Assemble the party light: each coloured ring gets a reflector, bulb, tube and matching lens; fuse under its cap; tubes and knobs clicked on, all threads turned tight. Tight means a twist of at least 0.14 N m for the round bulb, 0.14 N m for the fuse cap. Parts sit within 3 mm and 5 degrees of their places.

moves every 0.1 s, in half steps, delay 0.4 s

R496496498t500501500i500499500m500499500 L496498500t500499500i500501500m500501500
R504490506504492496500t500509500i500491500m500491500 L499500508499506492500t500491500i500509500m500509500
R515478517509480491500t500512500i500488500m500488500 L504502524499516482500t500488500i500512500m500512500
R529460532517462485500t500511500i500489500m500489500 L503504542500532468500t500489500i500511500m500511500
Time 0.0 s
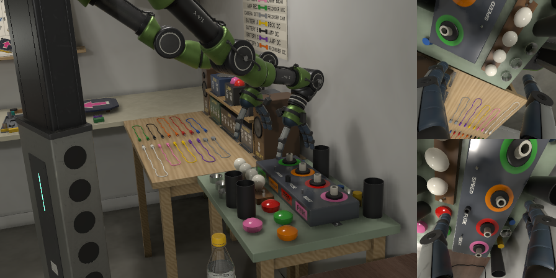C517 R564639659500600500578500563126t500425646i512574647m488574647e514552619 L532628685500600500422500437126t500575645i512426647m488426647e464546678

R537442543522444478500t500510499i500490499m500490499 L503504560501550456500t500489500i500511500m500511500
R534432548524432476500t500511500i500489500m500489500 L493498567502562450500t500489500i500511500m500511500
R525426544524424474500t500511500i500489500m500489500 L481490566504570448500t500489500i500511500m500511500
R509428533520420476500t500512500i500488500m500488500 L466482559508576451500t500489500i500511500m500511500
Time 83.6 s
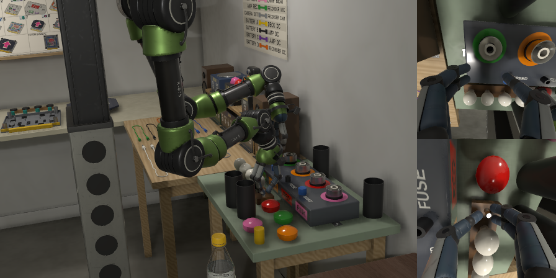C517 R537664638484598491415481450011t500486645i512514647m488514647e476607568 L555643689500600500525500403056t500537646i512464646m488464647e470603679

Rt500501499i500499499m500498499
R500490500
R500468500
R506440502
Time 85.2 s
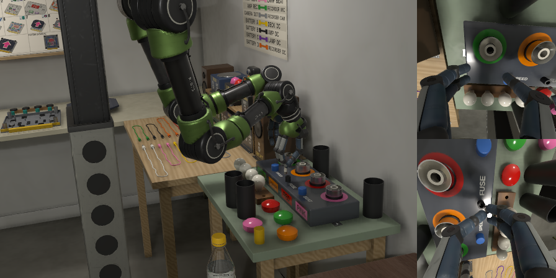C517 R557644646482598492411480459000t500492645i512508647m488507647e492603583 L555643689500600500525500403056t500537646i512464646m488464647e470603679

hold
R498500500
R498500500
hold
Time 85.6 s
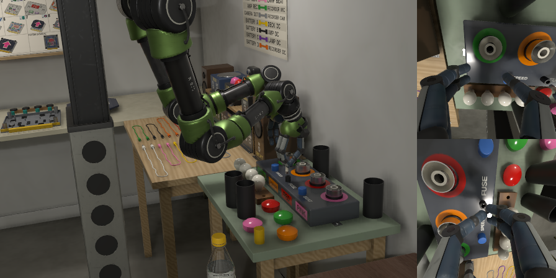C517 R557644646482598492411481459000t500492645i512508647m488507647e492603583 L554643689500600500525500403056t500537646i512464646m488464647e469603679

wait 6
R502502500
R504506500
R504506500
R502506500
hold
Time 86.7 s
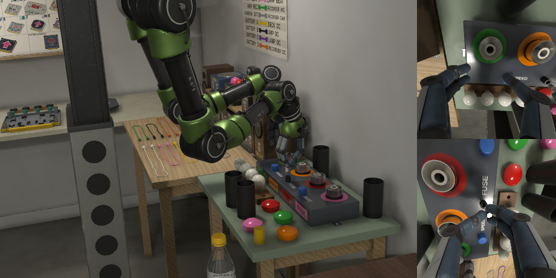C517 R558644646482598492411481459000t500492645i512508647m488507647e492603583 L555643689500600500525500403056t500537646i512464646m488464647e470603679

hold
hold
R498502498
R498504498
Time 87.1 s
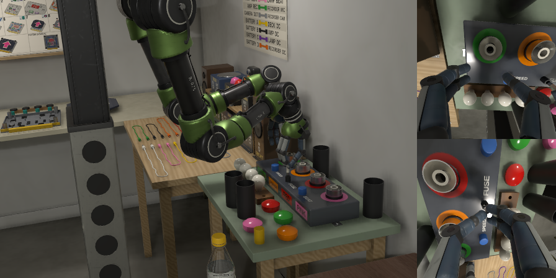C517 R558646646482598492411481459000t500492645i512508647m488507647e492603583 L555643689500600500525500403056t500537646i512464646m488464647e470603679

R498506498
R498506498
R498508498
R498508498
hold
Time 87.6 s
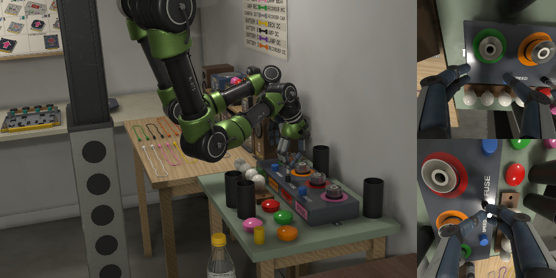C517 R558646646482598492411481459000t500492645i512508647m488507647e492603583 L555643689500600500525500403056t500537646i512464646m488464647e470603679

hold
hold
R498500498
R498504498
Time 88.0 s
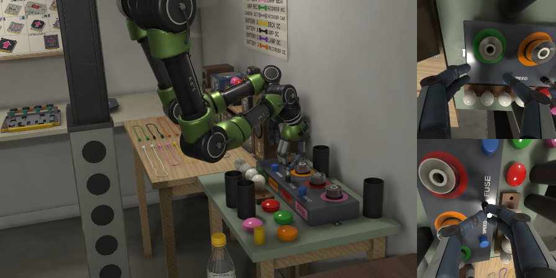C517 R558648646482598492411481459000t500492645i512508647m488507647e492603583 L555643689500600500525500403056t500537646i512464646m488464647e470603679

R498508498
R500510498
R500510498
R500510498
R498510498
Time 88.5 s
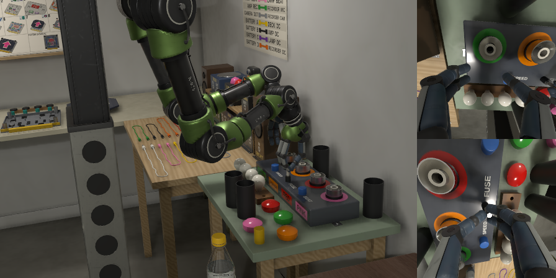C517 R558648646482598492411481459000t500492645i512508647m488507647e492603583 L555643689500600500525500403056t500537646i512464646m488464647e470603679

R498508500
hold
hold
R498500498
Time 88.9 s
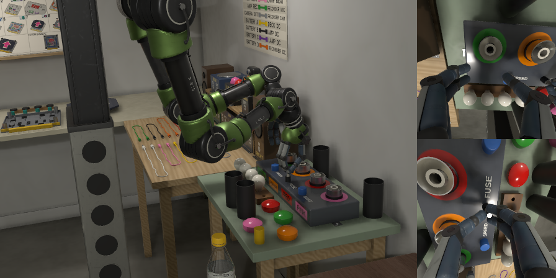C517 R558650646482598492411481459000t500492645i512508647m488507647e492603583 L555643689500600500525500403056t500537646i512464646m488464647e470603679

hold
hold
Rt500499500i500501500m500501500
Rt500491500i500508500m500508500
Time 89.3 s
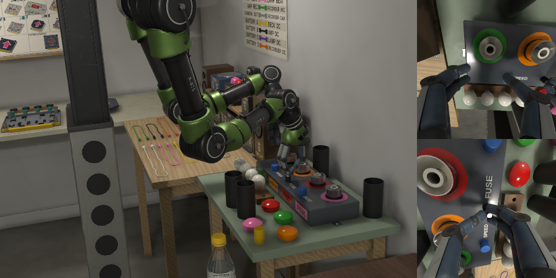C517 R558651646482598492411481459000t500492645i512508647m488507647e492603583 L555643689500600500525500403056t500537646i512464646m488464647e470603679

Rt500483500i500516500m500517500
Rt500482500i500518500m500518500
Rt500487500i500514500m500515500
Ri500507500m500507500
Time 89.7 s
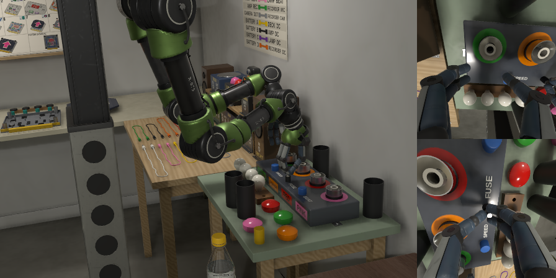C517 R558651646482598492411481459000t500492645i512508647m488508647e492603583 L555643689500600500525500403056t500537646i512464646m488464647e470603679

hold
hold
R498486498
R498466498
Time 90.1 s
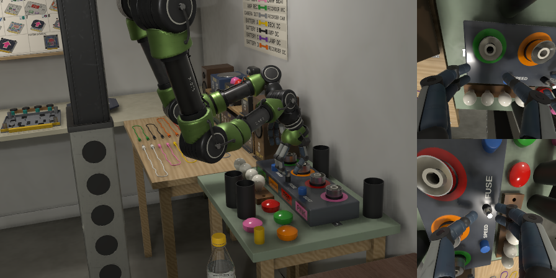C517 R558651646482598492411481459034t500474645i512525647m488525647e492603583 L555643689500600500525500403056t500537646i512464646m488464647e470603679

R493454485500504502500 L494498500
R483458457500512504500 L486496503498498498500
R468474422498522506500 L477492508496496498500
R453492387497532508500 L467490511496494498500
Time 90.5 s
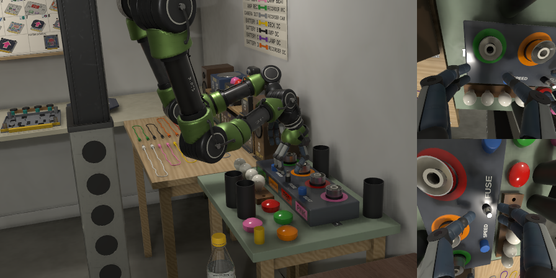C517 R558650646482598492411481459038t500471646i512527647m488527647e492603583 L555643689500600500525500403056t500537646i512464646m488464647e470603679

R445506366497538508500 L461490515498492498500
R441514354497540510500 L459492515498490500500
R440518352497540510500 L459494517500488500500
R438522350497542512500 L459496519502488500500
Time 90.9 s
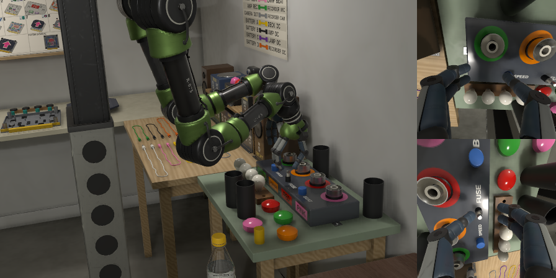C517 R555644638480598493408479467039t500471646i512527647m488527647e489604579 L552642690500600498526498403056t500537646i512464646m488464647e468603679

R438524352499542512500 L459500517504488502500
R438526352499542512500 L457502517504490502500
R438528352499540510500 L457504517504492502500
R441530354499540510500 L455506518
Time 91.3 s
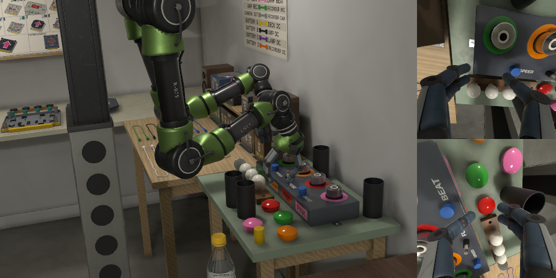C517 R545647614473596498404473489039t500471646i512527647m488527647e476607566 L546641693501600497531497405056t500537646i512464646m488464647e463604679

R446530368499536510500 L459506517502496500500
R454526393501530508500 L467506515
R468518426500520504500 L477506510
R483510459498512502500
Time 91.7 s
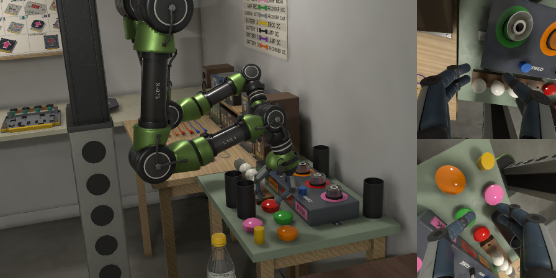C517 R535651589467594505406467512039t500471646i512527647m488527647e459605559 L539642696500600500537499407056t500537646i512464646m488464647e457606677

hold
L496500500
hold
hold
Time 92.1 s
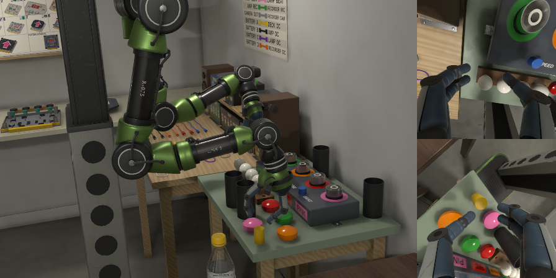C517 R528655573465593512411463527039t500471646i512527647m488527647e447603562 L534643698501600500538500407056t500537646i512464646m488464647e453606676

hold
hold
hold
L498498500
hold
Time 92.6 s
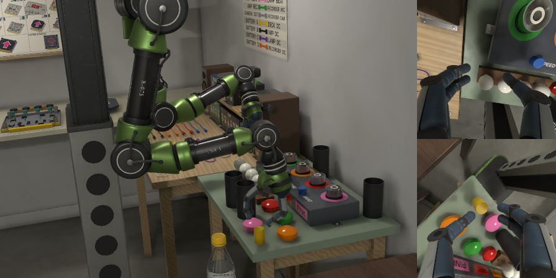C517 R528655571464593512412462529039t500471646i512527647m488527647e446603562 L533643698501600500538500407056t500537646i512464646m488464647e452606675

hold
R498512498
R498528498
R498542498
R498546500
R498542500
R498536500
R498524500
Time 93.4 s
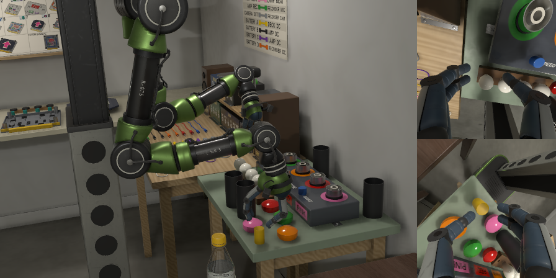C517 R528657571464593511412462528039t500471646i512527647m488527647e446603562 L533643698501600500538500407056t500537646i512464646m488464647e452606675

hold
hold
hold
L498500500
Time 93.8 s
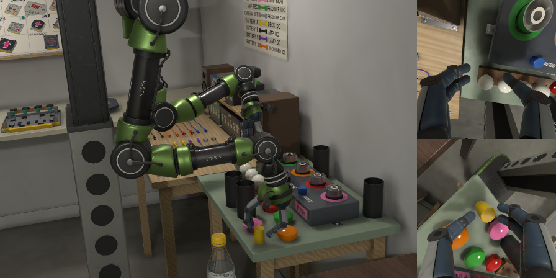C517 R528665571464593512412462529039t500471646i512527647m488527647e446603562 L533643698500600500538500407056t500537646i512464646m488464647e452606675

hold
R498498498t500505500i500495500m500495500
hold
Rt500505500i500495500m500495500
Rt500505500i500495500m500495500
Rt500505500i500495500m500495500
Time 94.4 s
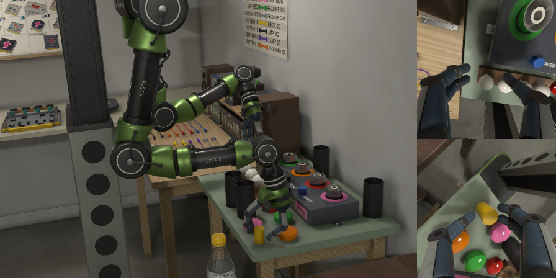C517 R528666572464593512412462529038t500472646i512527647m488527647e446603562 L533643699500600500538500407056t500537646i512464646m488464647e452606675

Rt500505500i500495500m500495500
Rt500501500i500499500m500499500
Rt500504499i500498499m500497499
Rt500507497i500495498m500495498
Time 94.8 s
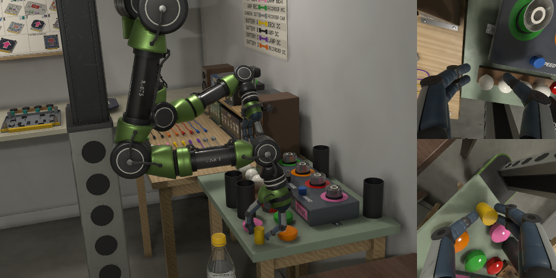C517 R528666571464593512412463529026t500478646i512521647m488521647e446603562 L533643699501600500538500407056t500537646i512464646m488464647e452606675

Rt500509496i500493497m500493497
R500490504500498500500i500494498
R503470514500496500500t500509497i500493498m500493498
R513448537500490500500i500494499
R527432568502484500500
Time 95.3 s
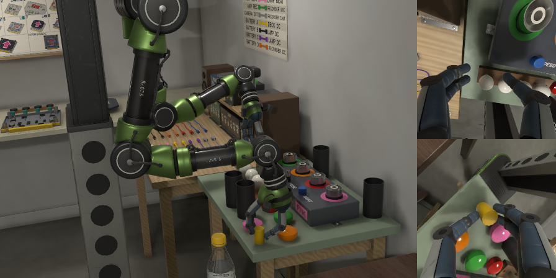C517 R528666571464593511412463529023t500480645i512520646m488520647e446603562 L533643699500600500538500407056t500537646i512464646m488464647e452606675

R538428597502476500500
R545430615500472500500
R548436627500468500500
R550442633500466500500
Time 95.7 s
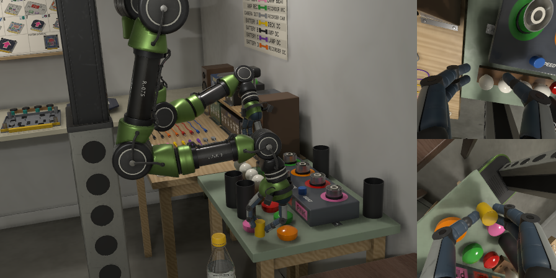C517 R529661575464593510411463525022t500480645i512519646m488519646e447603561 L533643699501600500538500407056t500537646i512464646m488464647e452606675

R551448637502466502500
R551454637502466502500
R551458638502466502500
R551462638502466500500
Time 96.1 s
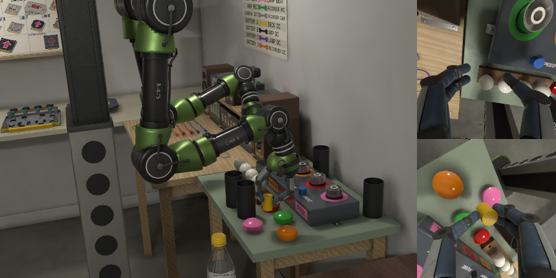C517 R537649594463593504408463510022t500480645i512519647m488519646e461606560 L533643699500600500538500407056t500537646i512464646m488464647e452606675

R551470638502466500500
R551482638502466500500
R546492625502470500500
R538502601502474498500
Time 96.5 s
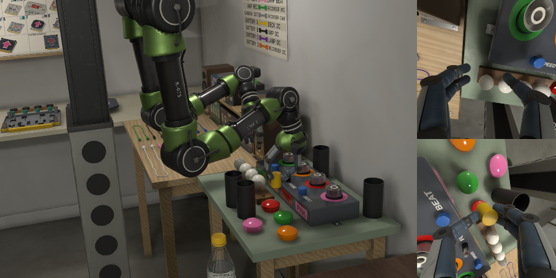C517 R546642617462593496408462492022t500480645i512519647m488519646e480607569 L533643699500600500538500407056t500537646i512464646m488464647e452606675

R523506568502482498500
R513504535
hold
hold
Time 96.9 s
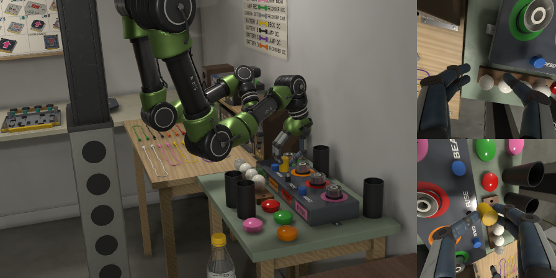C517 R555639639463592489411462474022t500480645i512519647m488519646e495602583 L533643699500600500538500407056t500537646i512464646m488464647e452606675

hold
hold
hold
R498500498
